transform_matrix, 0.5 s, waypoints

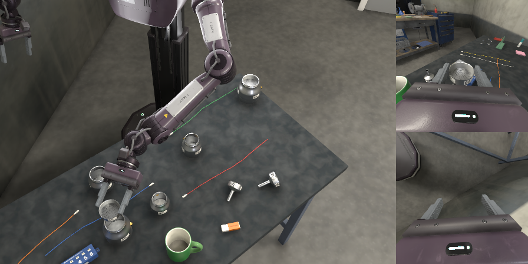R 385 -402 222, 33 0 -94, 92 -23 32, 95. L 787 216 186, 97 6 -24, 6 -100 0, 61. Base. Camera 1143 608 1201, -56 -20 -80, -36 93 2
right matrix: 0.222 0.917 0.331 0.385 0.972 -0.235 -0.001 -0.402 0.077 0.322 -0.944 0.222; gripper: 0.095
left matrix: 0.244 0.058 0.968 0.787 0.014 -0.998 0.056 0.216 0.970 0.000 -0.244 0.186; gripper: 0.061
base: 0.000 0.000 0.000

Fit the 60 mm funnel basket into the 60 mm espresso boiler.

right matrix: 0.222 0.917 0.331 0.385 0.972 -0.234 -0.003 -0.402 0.075 0.322 -0.944 0.222
left matrix: 0.243 0.058 0.968 0.788 0.014 -0.998 0.056 0.216 0.970 0.000 -0.243 0.121; gripper: 0.051
